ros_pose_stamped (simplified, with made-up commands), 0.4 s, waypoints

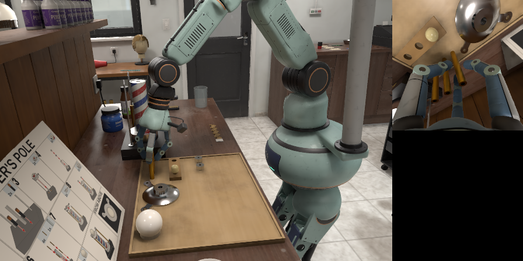R 523 177 84, 23 10 -97, 89 39 25, 26, tips 0 -21 146, 19 11 147, -18 11 146. Base. Camera 454 982 494, -8 -92 -39, -99 10 -3
pose: {position: {x: 0.5229, y: 0.1772, z: 0.0845}, orientation: {x: 0.543, y: 0.830, z: 0.105, w: 0.067}}
gripper: {position: 0.0263}
thumb: {thumb_x: 0.0000, thumb_y: -0.0206, thumb_z: 0.1462}
index: {index_x: 0.0186, index_y: 0.0108, index_z: 0.1467}
middle: {middle_x: -0.0184, middle_y: 0.0107, middle_z: 0.1464}
base: {forward: 0.0000, left: 0.0000, turn_left: 0.000}

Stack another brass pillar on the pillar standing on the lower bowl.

pose: {position: {x: 0.5226, y: 0.1773, z: 0.0852}, orientation: {x: 0.543, y: 0.830, z: 0.105, w: 0.068}}
gripper: {position: 0.0169}
thumb: {thumb_x: 0.0000, thumb_y: -0.0166, thumb_z: 0.1462}
index: {index_x: 0.0136, index_y: 0.0078, index_z: 0.1467}
middle: {middle_x: -0.0144, middle_y: 0.0087, middle_z: 0.1464}
base: {forward: 0.0001, left: -0.0001, turn_left: 0.000}
